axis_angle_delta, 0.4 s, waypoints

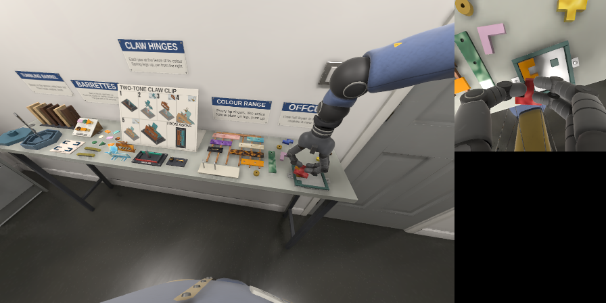R 582 -239 61, 0 -2 -100, -40 -92 2, 10, tips 0 -18 159, 15 15 160, -15 15 160. Base. Camera 136 7 541, 71 11 -69, 15 -99 0

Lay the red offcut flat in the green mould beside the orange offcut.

position: -0.3 -5.0 -2.3; rotation: -0.03 0.01 1.00 20.9; gripper: 0.0; thumb: 0.0 0.3 -0.2; index: 0.0 -0.3 -0.1; middle: 0.0 -0.2 -0.1
base: 0.0 0.0 0.0
